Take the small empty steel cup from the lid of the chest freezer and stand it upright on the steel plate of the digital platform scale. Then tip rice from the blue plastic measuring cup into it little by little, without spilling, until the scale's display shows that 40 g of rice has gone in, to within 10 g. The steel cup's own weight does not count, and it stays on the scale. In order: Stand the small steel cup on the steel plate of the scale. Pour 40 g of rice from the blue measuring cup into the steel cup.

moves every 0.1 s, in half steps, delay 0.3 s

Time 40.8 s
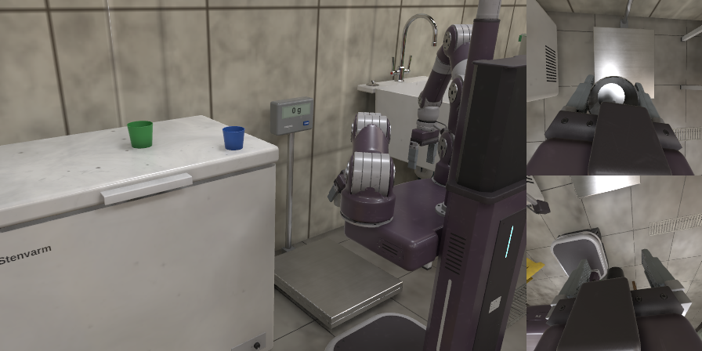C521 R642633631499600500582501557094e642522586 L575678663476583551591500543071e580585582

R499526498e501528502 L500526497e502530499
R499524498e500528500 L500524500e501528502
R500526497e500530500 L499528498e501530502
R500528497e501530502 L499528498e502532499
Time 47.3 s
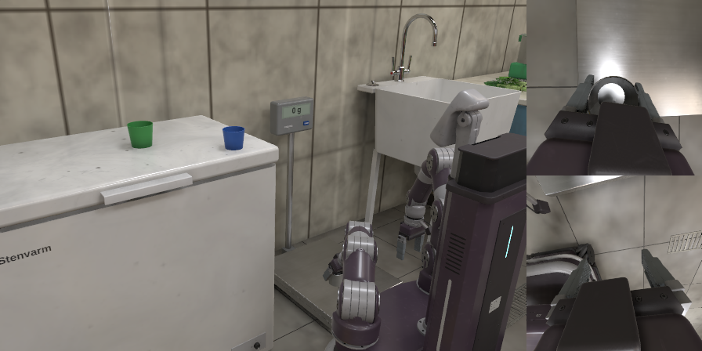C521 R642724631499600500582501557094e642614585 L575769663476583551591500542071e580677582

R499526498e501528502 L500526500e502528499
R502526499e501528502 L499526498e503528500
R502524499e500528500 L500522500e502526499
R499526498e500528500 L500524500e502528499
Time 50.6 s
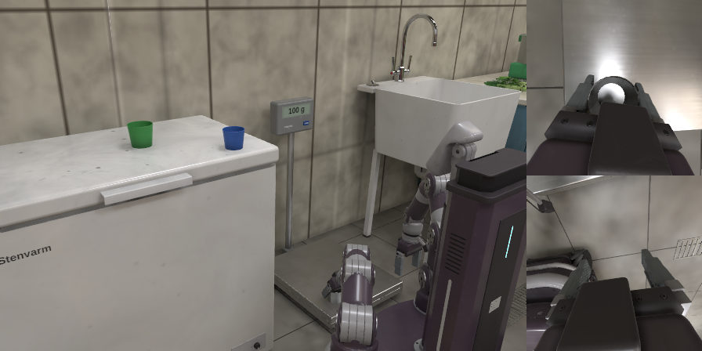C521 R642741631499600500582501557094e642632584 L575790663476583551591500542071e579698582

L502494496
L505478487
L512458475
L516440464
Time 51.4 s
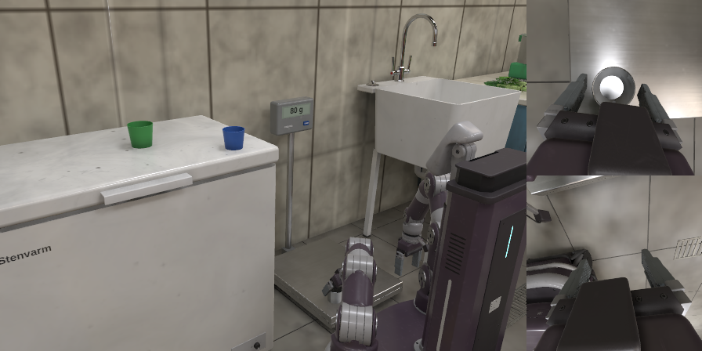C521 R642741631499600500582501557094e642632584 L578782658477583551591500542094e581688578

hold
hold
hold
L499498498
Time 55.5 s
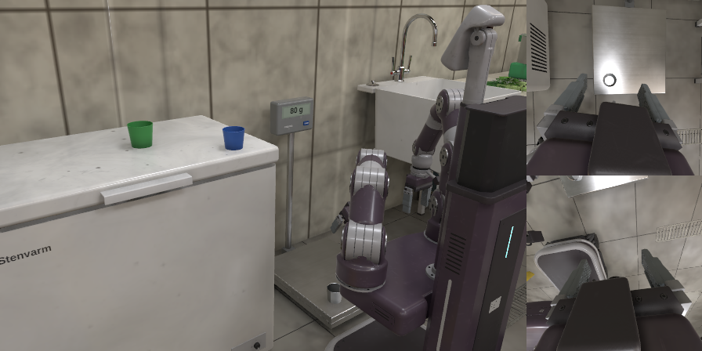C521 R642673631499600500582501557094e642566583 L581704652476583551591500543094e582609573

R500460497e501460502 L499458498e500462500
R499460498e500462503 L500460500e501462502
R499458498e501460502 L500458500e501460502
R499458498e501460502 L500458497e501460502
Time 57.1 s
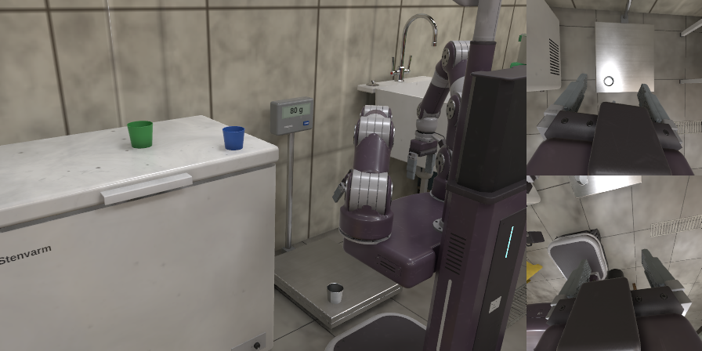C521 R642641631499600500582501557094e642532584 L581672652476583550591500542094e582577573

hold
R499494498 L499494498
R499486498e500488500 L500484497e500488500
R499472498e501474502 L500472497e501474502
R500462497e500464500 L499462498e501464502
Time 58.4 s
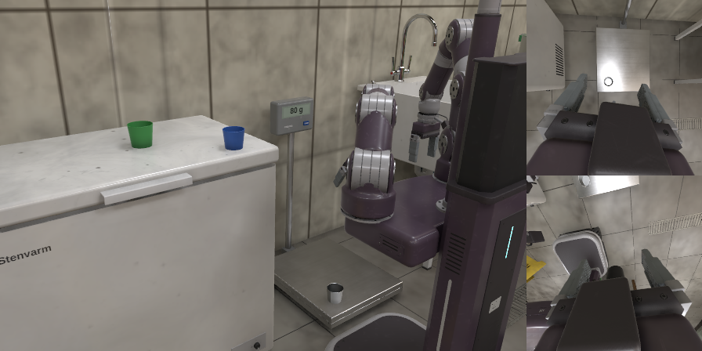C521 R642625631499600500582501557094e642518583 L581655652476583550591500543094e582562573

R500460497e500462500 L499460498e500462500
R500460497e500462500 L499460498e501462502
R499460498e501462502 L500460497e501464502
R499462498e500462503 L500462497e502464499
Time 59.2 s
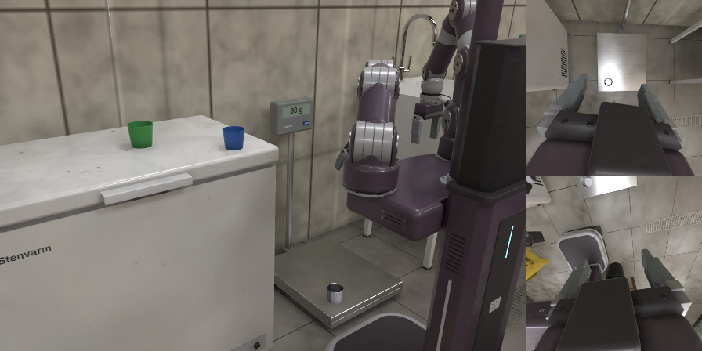C521 R642608631499600500582501557094e642501583 L581638652476583550591500542094e582545573

R499488498e501480509 L500488497
Re502494503
hold
hold
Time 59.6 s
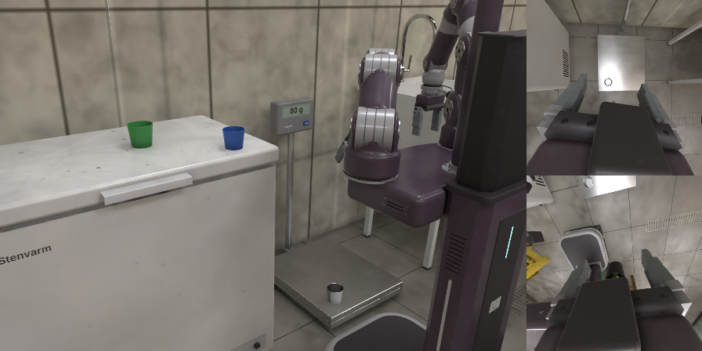C521 R642602631499600500582501557094e642494584 L581632652476583550591500543094e582538573

hold
L489490491496504505500
L477484482491510511500
L466480473488514514500
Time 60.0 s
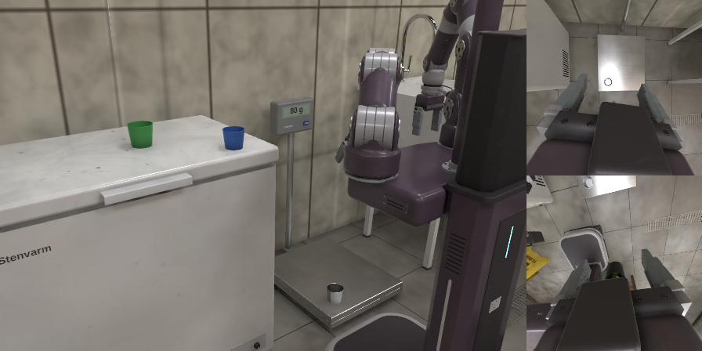C521 R642602631499600500582501557094e642493584 L581632652476583550591500543094e582537573

L457474467484518516500
L453470465482520520500
L451470461482522523500
L449468462480522524500
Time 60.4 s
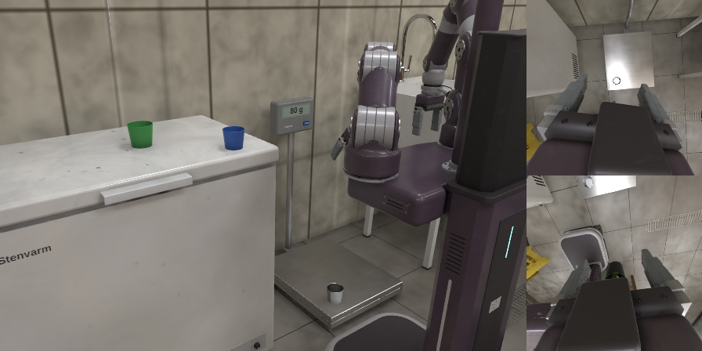C521 R642602631499600500582501557094e642493584 L575629648474585546593510534094e580533572

L449466462480522524500
L448466461482522523500
L449466462483522524500
L449464462483522524500
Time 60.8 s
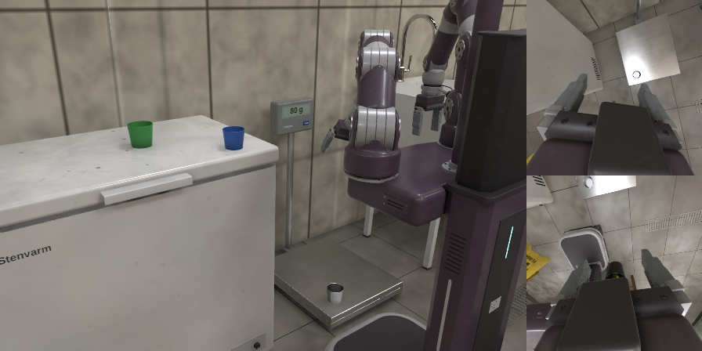C521 R642602631499600500582501557094e642493584 L565623640467586539594530515094e576525569

L448462464484522523500
L449462465484522523500
L450462464484522523500
L451460466486522525500
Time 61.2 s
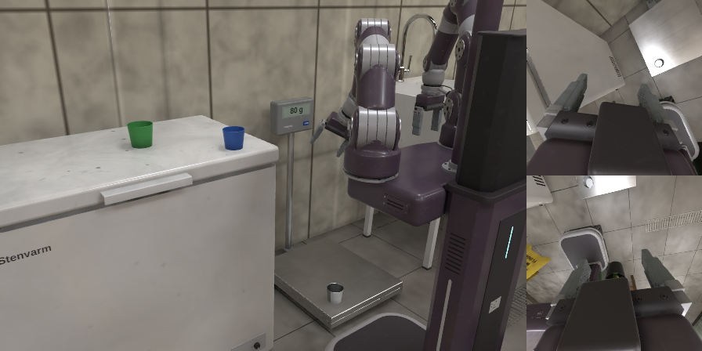C521 R642602631499600500582501557094e642493585 L553615632458584535588547494094e573518565

L451460466486524525500
L453460467484524523500
L455458468482522523500
L458458471482522523500
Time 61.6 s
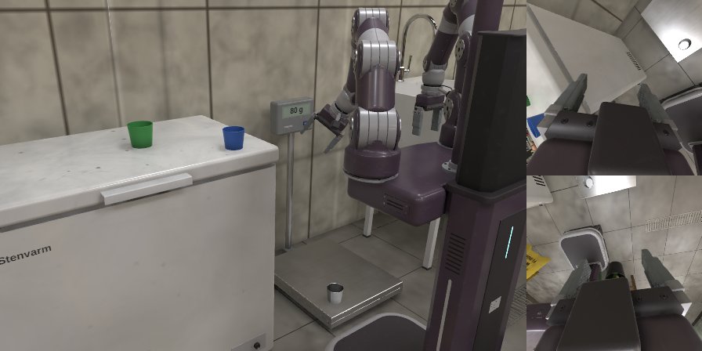C521 R642602631499600500582501557094e642493585 L543607624450579534576559473094e569511559

L462458473483524521500
L466460475483524521500
L467462477481522521500
L469464477481522521500
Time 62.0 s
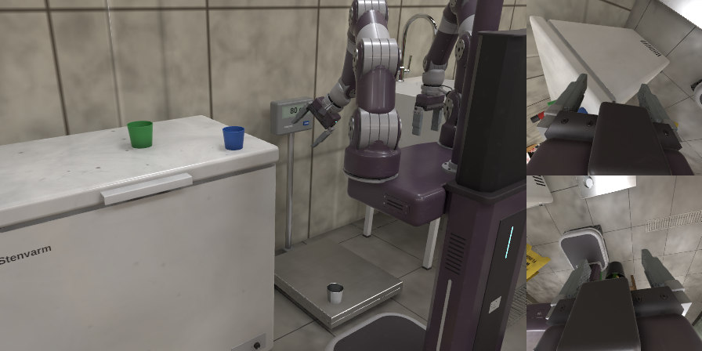C521 R642602631499600500582501557094e642493585 L533598618443575534558566452094e566505552

L471466479481522521500
L469470477481522521500
L468472476481522521500
L466474473482522520500
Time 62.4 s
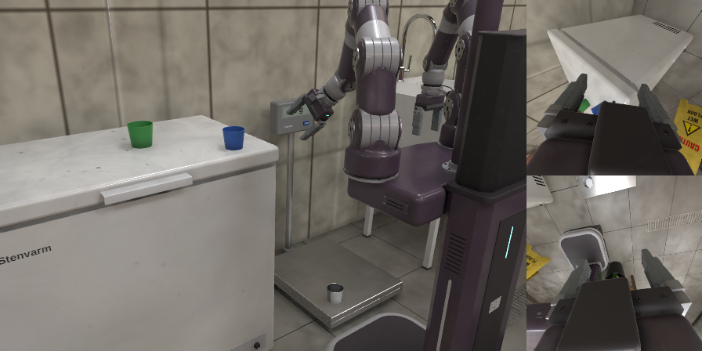C521 R642602631499600500582501557094e642493585 L526590613438570534537565433094e564500546

L465476471482522520500
L462480470481522521500
L462484470479522519500
L463486468479520519500
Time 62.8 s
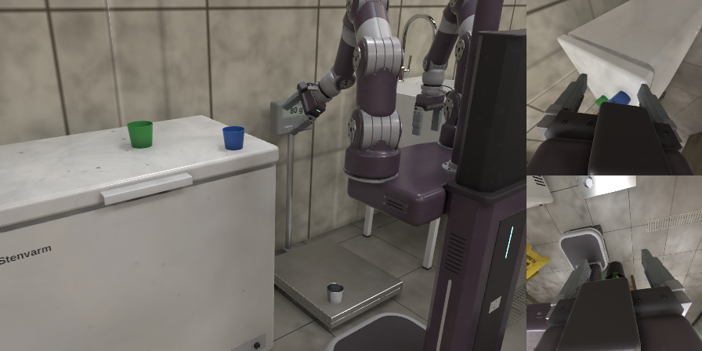C521 R642602631499600500582501557094e642493585 L519585608433566536514558420094e562497541

L463488468481520521500
L461492466481522521500
L460494464479522519500
L460496464479520519500
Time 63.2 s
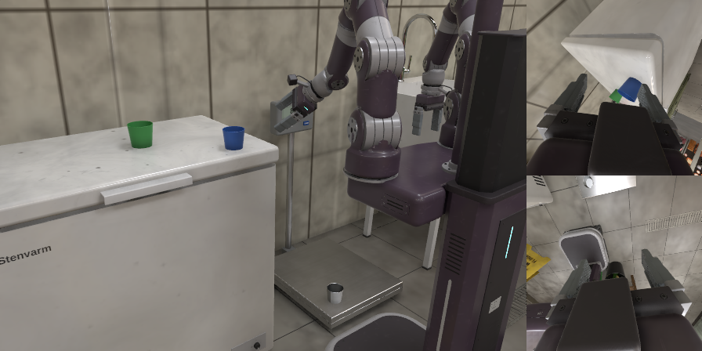C521 R642602631499600500582501557094e642493585 L511581601430561537491544411094e560495535

L460498464481518521500
L460498464479518522500
L460500464478518521500
L464502466481518518500
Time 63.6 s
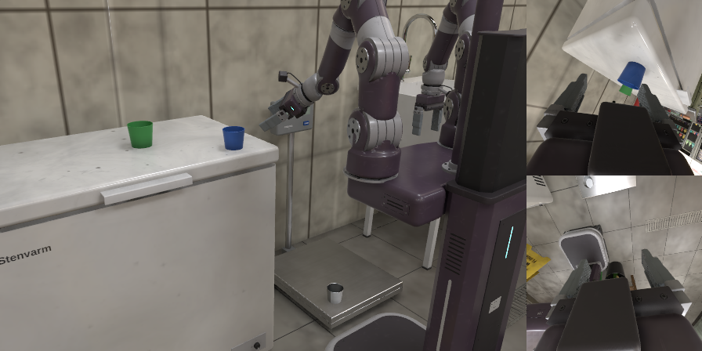C521 R642602631499600500582501557094e642493585 L502581594427556540470527408094e558494531

L470502472484514516500
L478502479488510511500
L485500486493506507500
L493498493
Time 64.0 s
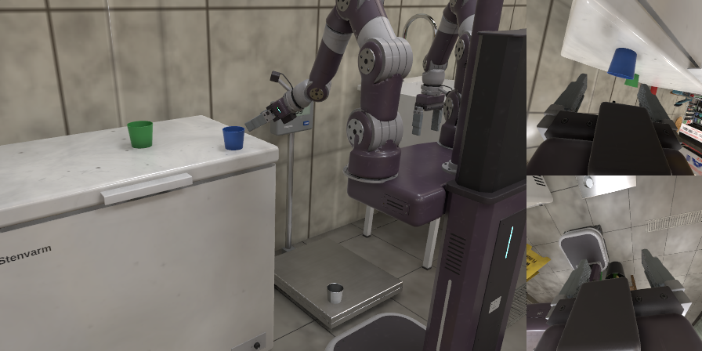C521 R642602631499600500582501557094e642493585 L493581587425551542455507411094e555495528

hold
hold
L486510505
L472522512
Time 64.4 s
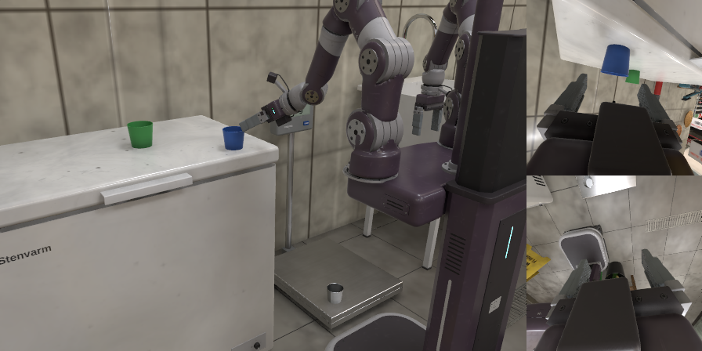C521 R642602631499600500582501557094e642493585 L490581584424550543451500413094e554495527

L463528516
L458528520
L458530520
L459528522
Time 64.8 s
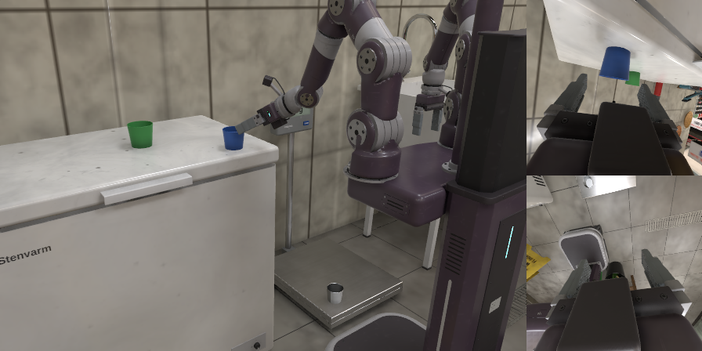C521 R642602631499600500582501557094e642493584 L486584586424550542451500413094e551497530

L461526520
L462526519
L469520515500500500500
L480514509
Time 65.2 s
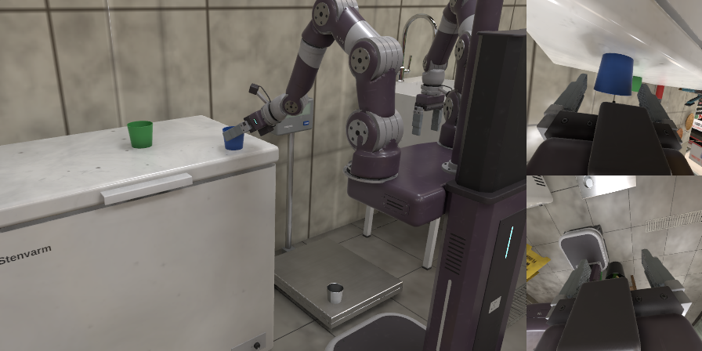C521 R642602631499600500582501557094e642493584 L476591591424550542452500413094e543503537

L491506504
hold
hold
hold
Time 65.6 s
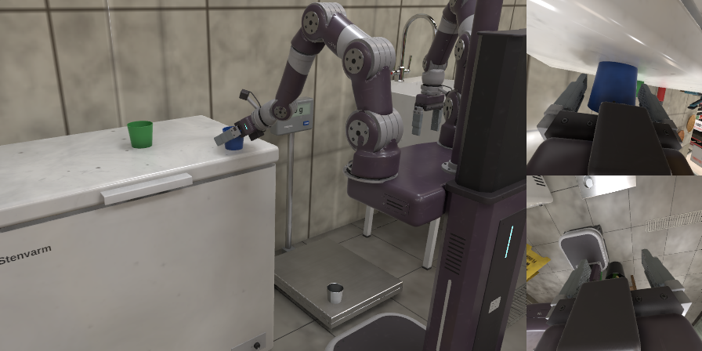C521 R641602631499600500582501557094e642493584 L470595595424550542452500413094e537508542

hold
L502498499
hold
L502498499
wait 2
L502498499500500500460
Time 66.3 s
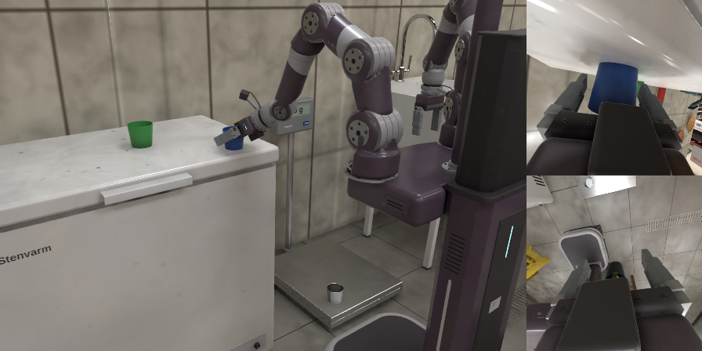C521 R642602631499600500582501557094e642493585 L470595595424550542451500413094e537508542

L502498499500500500460
L500498497500500500460
L500498497500500500490
L500498497500500500490
L502498499500500500490
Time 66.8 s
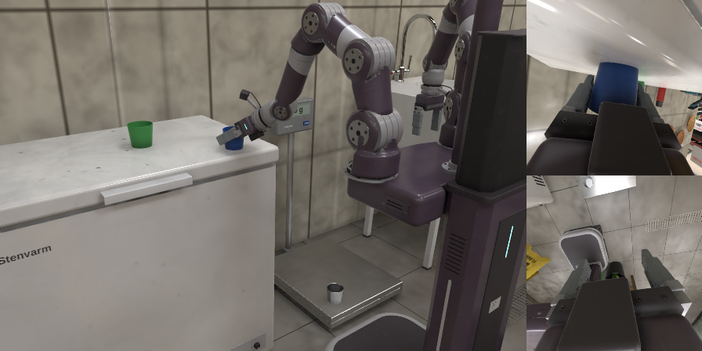C521 R642602631499600500582501557094e642493585 L471595595424550542451500413071e537508542

hold
hold
hold
hold
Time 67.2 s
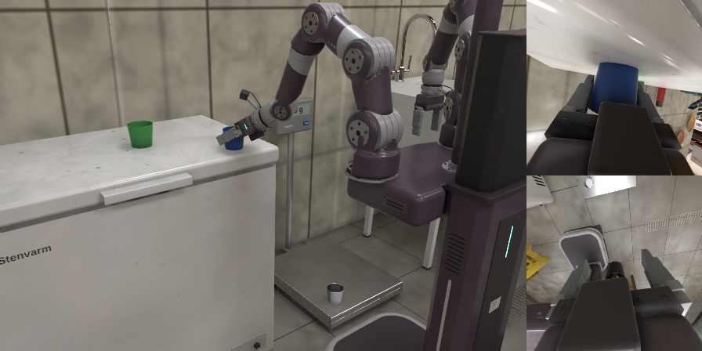C521 R642602631499600500582501557094e642493585 L471595595424550542452500413071e537508542

hold
L503476500
L508452504
L525440519500504500500
L544440535500506500500
L562454550500506500500
L574476560500508500500
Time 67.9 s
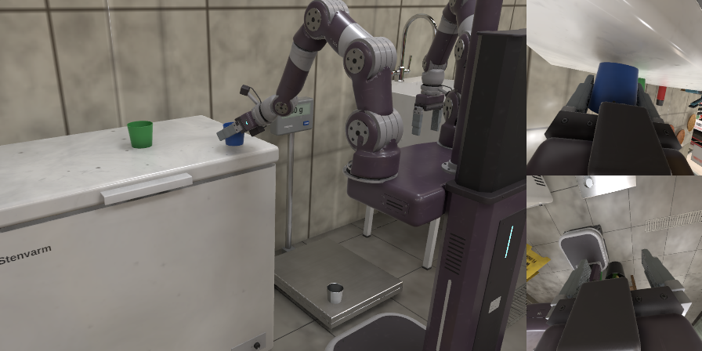C521 R641602631500600500582501557094e642493584 L471590596424550542452500413071e540505540

L579494567501510502500
L579508567501510502500
L580516566500512500500
L579520564502512499500
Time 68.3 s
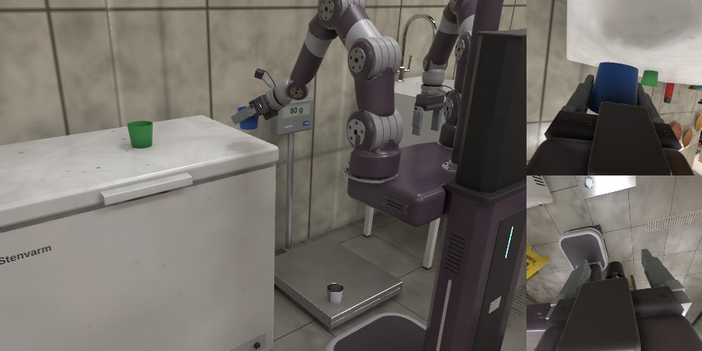C521 R642602631500600500582500557094e642493584 L484581606426550545447500415071e548500540

L578522562502510499500
L580524561500512500500
L581526560500512500500
L581528560502512499500
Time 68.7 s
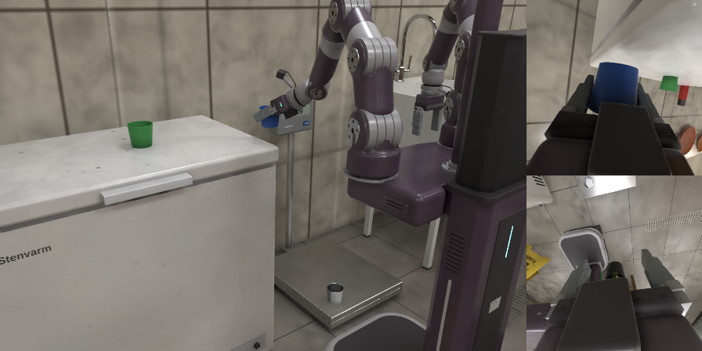C521 R642602631500600500582500557094e642493584 L502584621430550551441500419071e554503548

L582530557500514500500
L581532556500516500500
L581538553502516499500
L583542549502518499500
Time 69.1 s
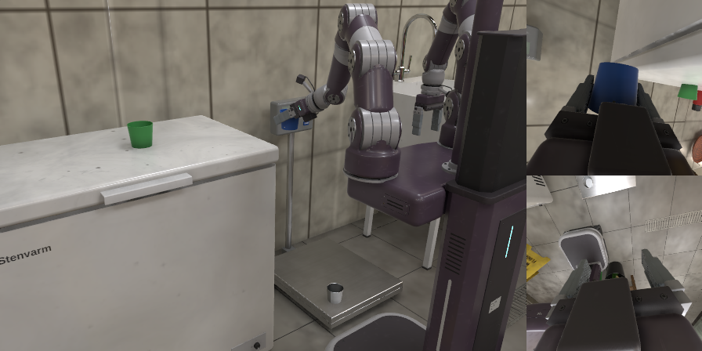C521 R642602631500600500582500557094e642493584 L519591635434550556435500424071e561509558

L582542547500518500500
L582544547500516500500
L582544547502516499500
L581542549502516499500
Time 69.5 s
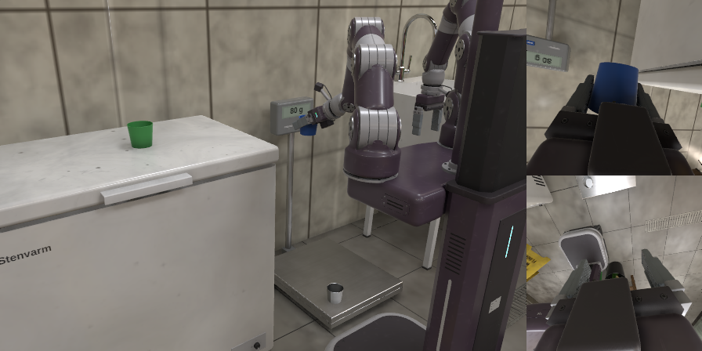C521 R642602631499600500582500557094e642493584 L537599647441550563427499432071e569518566

L581542549502516499500
L581542549502514499500
L573536544502512499500
L561530538500512500500
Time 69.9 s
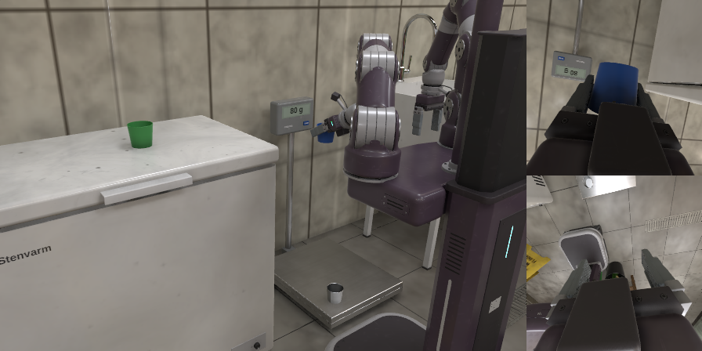C521 R642602631499600500582501557094e642493584 L555609659448550569420499440071e578529573

L546520527500510500500
L529512516502506499500
L515504507
hold
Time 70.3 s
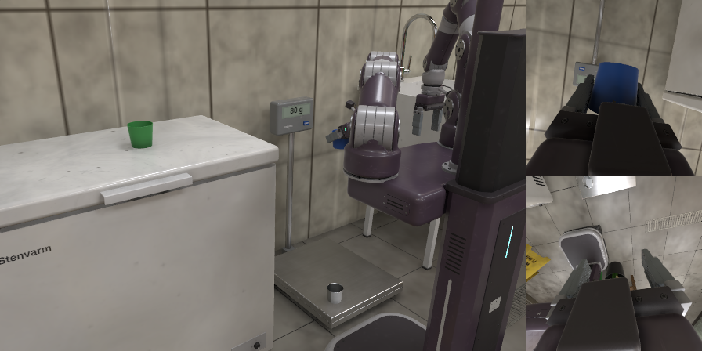C521 R642602631499600500582501557094e642493584 L571618669454550573415499447071e585541578

hold
hold
L499498498
hold
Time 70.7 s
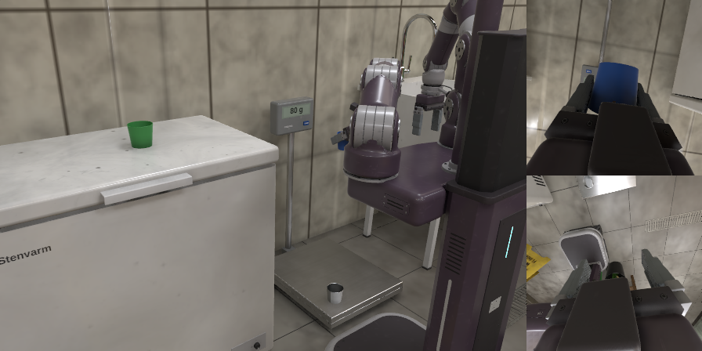C521 R642602631499600500582501557094e642493584 L575620671456550575414500450071e587545578

R500500497 L499500498
R500506497e500510500 L499506498e501504504
R498514497e500520497 L500514497e501512504
R499520498e500524497 L499520496e500522500
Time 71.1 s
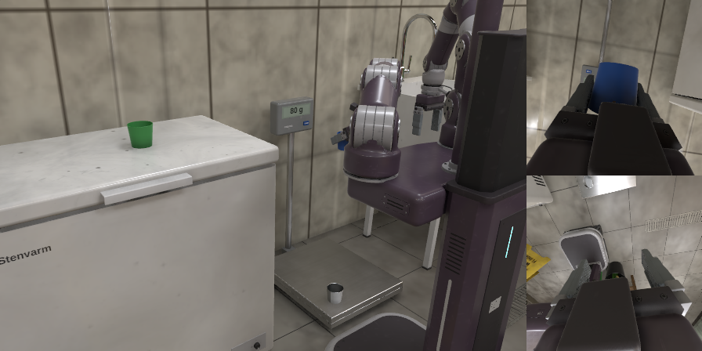C521 R642602631499600500582501557094e642493584 L575620671456550575414500450071e587545578

R500526497e500528500 L500524497e500528500
R500532497e501534502 L499530498e500534500
R499538498e500538503 L499538498e500540500
R499542498e499542506 L499544498e501544502
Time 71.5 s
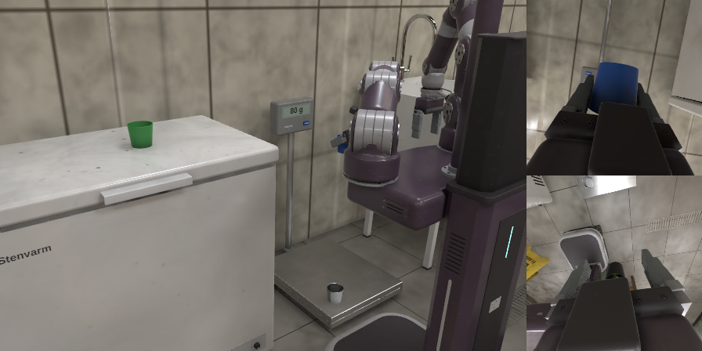C521 R642605631499600500582501557094e642496584 L575623671456550575414500450071e587547579

R499544498e500542507 L500546497e501546502
R500542497e501540504 L500542497e500544500
R500536497e500538500 L500534497e500538500
R500534497e500538500 L499534496e500536500
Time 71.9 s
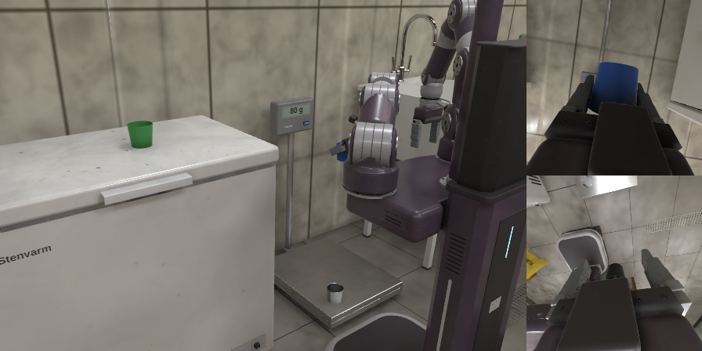C521 R642614631499600500582501557094e642505585 L575632671456550575414500449071e587556579

R499536498e501538502 L499534498e500538500
R499538498e500540503 L499536498e500540500
R499536498e500538500 L500536497e500538500
R500536497e500538500 L500536497e500538500
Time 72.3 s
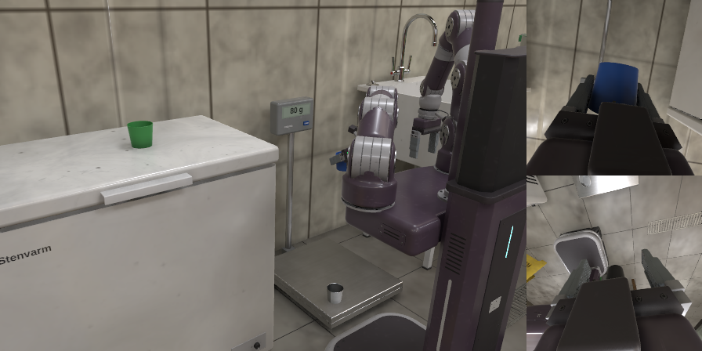C521 R642623631499600500582501557094e642513585 L575641671456550575414500450071e587565579

R500534497e500538500 L500534497e500538500
R499534498e500538500 L499534498e500538500
R499534498e500538500 L499534498e500538500
R500536497e500538500 L499534498e500538500
